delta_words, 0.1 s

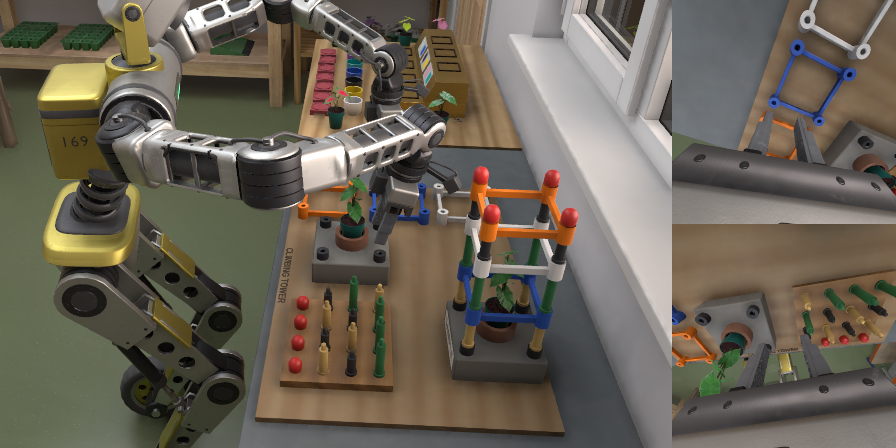R 96 676 994, -25 97 5, 2 6 -100, 45. L 124 713 1361, 0 100 0, 14 0 -99, 30. Base. Camera 854, 1 56 83, 100 -3 0

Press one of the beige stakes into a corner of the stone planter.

R right 2 down 30 near 25 tipnear 1 ccw 6 tipright 8 close 3 L right 0 B500500500
